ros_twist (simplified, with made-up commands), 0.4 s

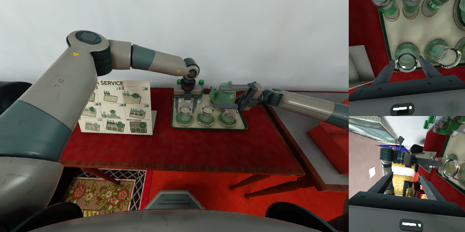R 545 -209 229, 0 100 0, 0 0 -100, 96. L 597 -66 83, 0 0 -100, 0 -100 0, 83. Base. Head 0 50. Camera 133 -3 591, 64 0 -77, 0 -100 0

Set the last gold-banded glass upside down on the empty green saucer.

right_twist: {linear: {x: 0.000, y: 0.000, z: 0.000}, angular: {x: 0.00, y: 0.00, z: 0.00}}
right_gripper: {position: 0.096}
left_twist: {linear: {x: -0.002, y: 0.000, z: 0.090}, angular: {x: 0.00, y: 0.00, z: 0.00}}
left_gripper: {position: 0.083}
cmd_vel: {linear: {x: 0.000, y: 0.000}, angular: {z: 0.000}}
head: {pan: 0.00, tilt: 0.00}
